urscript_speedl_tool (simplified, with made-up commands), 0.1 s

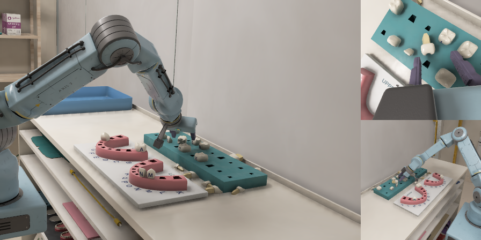R 7 398 1455, 18 72 67, 97 0 -26, 55. Base. Camera 471, 1 23 97, 100 -6 0

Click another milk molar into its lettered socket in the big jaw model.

speedl(in_tool([0.000, 0.000, 0.000, 0.00, 0.00, 0.00]), a=5)
rq_move(122)
set_base([0.000, 0.000, 0.00])
